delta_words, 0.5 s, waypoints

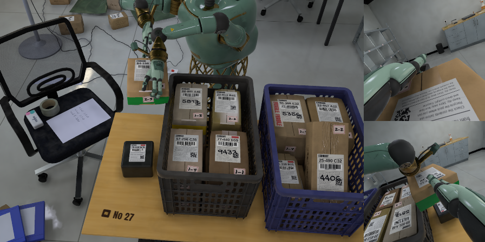R -71 779 1109, 77 47 -44, -53 9 -84, 26, tips 47 88 62, 22 120 81, 1 133 81. L -107 811 884, -29 90 -33, -34 22 91, 0, tips 54 -80 67, 19 -68 88, 4 -70 93. Camera 1160, 0 73 68, 100 0 0

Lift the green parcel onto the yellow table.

R left 53 down 28 away 88 ccw 2 close 3t500500500i500501500m513496503 L left 66 down 27 away 95 tipaway 0t500499500i500507498m500501499
